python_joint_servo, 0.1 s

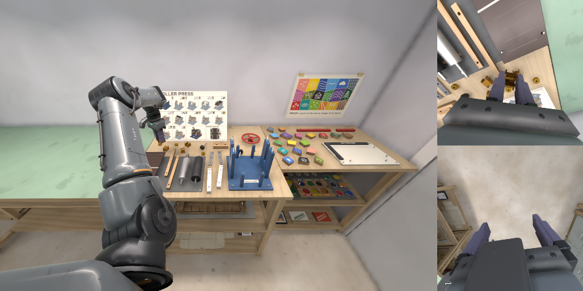R joints -18 139 35 110 -78 45 138, 420 -330 260, 0 0 -100, 0 -100 0, 94. L joints 31 129 -95 63 -50 53 92, -77 842 119, 0 0 -100, -75 66 0, 25. Torso joints 558. Base. Head 83 36. Camera 171 87 603, 10 80 -59, 99 -12 0
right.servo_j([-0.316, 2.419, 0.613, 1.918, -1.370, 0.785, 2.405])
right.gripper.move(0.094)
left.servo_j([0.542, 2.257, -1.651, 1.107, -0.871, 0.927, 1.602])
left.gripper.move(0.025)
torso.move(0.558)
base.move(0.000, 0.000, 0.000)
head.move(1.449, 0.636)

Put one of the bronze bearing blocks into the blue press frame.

right.servo_j([-0.316, 2.418, 0.613, 1.918, -1.370, 0.785, 2.406])
left.servo_j([0.490, 2.307, -1.590, 1.199, -0.847, 0.915, 1.512])
left.gripper.move(0.000)
head.move(1.448, 0.637)
